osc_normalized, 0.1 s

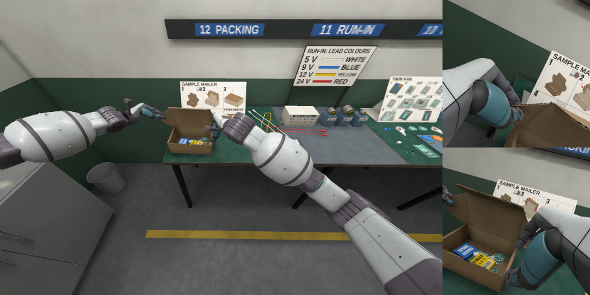R 739 44 183, 25 37 -89, 96 1 28, 29, tips 21 24 153, 22 92 154, 9 54 93. L 881 329 184, 38 -72 -58, -88 -47 0, 0, tips 22 -50 153, 26 -67 155, 9 -55 79. Base. Head 0 46. Camera 196 0 646, 69 0 -72, 0 -100 0

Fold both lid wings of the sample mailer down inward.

[0.014, -0.030, 0.022, 0.076, -0.008, -0.078, 0.52, 0.000, 0.000, 0.000, 0.000, 0.000, 0.000, 0.000, 0.000, 0.000, 0.000, 0.000, 0.000, 0.000, 0.000, 0.000, 1.00, 0.000, 0.000, 0.000, 0.000, 0.000, 0.000, 0.000, 0.000, 0.000, 0.000, 0.000, 0.000, 0.000, 0.000]
